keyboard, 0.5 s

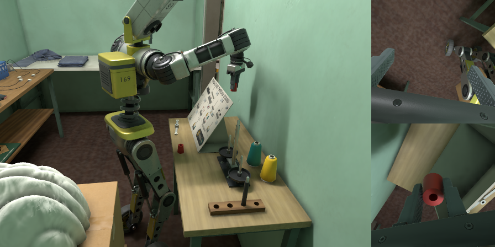R 269 418 1312, 1 100 0, -62 1 -78, 30. L -249 253 1705, 0 100 0, 58 0 -82, 110. Base. Camera 689, 1 44 90, 100 -2 0

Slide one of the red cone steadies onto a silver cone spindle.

R> a5 r21 s7 x10
